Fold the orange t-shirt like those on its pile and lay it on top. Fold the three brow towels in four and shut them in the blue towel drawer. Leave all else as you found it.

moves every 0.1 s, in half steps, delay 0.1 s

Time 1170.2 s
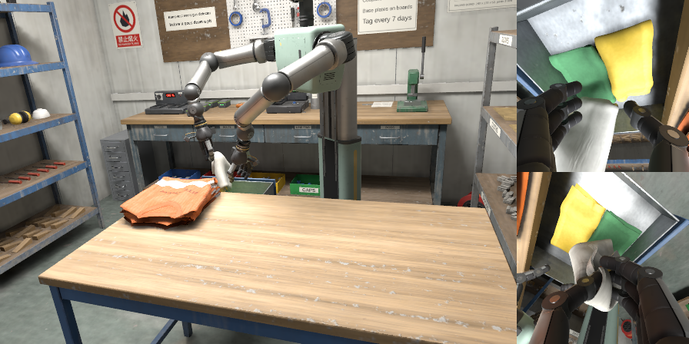C519 R435635704522597488469518593004t500493643i523505644m500514648r477509646e438530775 L465653676475594524434502424055t500537645i523465647m500465646r477465647e515545603

L473496503511518504500i500499500r500499500e498492500
L471496503511518504500t500502500i500499500m500499500r500499500
L471496505511518504500
L471496503509518504500i500499500m500499500r500499500
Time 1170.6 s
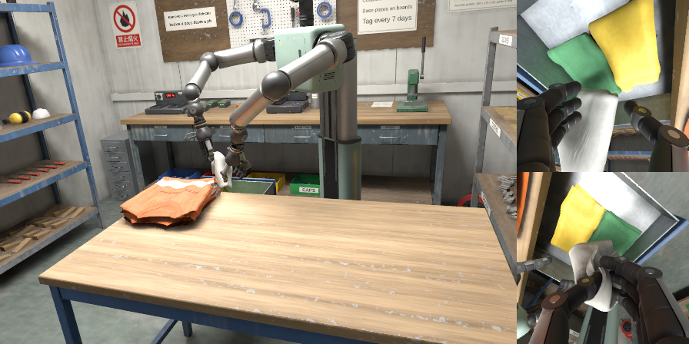C519 R435635704522597488469518593004t500493643i523505644m500514648r477509646e438530775 L459652677477591534425506434056t500538645i523464647m500464646r477464647e514544603

L471496503509518504500
L471496503511518504500i500499500m500499500r500499500
L475496504511518504500r500499500
L479498502509518504500t500501500i500499500m500499500
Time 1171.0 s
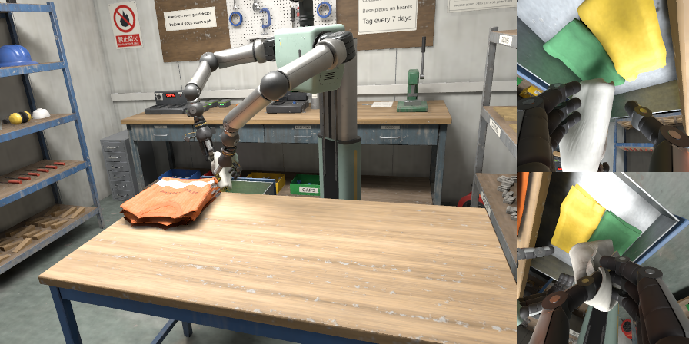C519 R435635704522597488469518593004t500493643i523505644m500514648r477509646e438530775 L452652678480587544416508446058t500539645i523463647m500463646r477463647e513544604

L484498501509518504500m500499500r500499500
L490498500509516504500
L496498499506510501500
hold
